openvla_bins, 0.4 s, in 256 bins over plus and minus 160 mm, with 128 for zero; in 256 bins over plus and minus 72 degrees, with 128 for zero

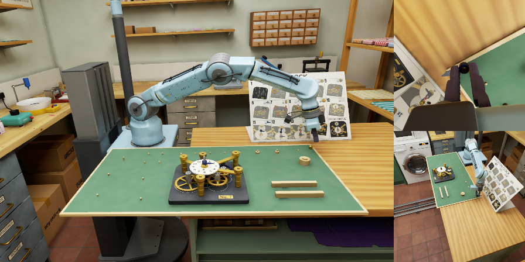R 465 23 1009, 30 92 27, -37 37 -85, 14. Base. Camera 482, -5 -92 -38

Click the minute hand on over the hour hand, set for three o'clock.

64 122 93 128 126 128 0 128 128 128
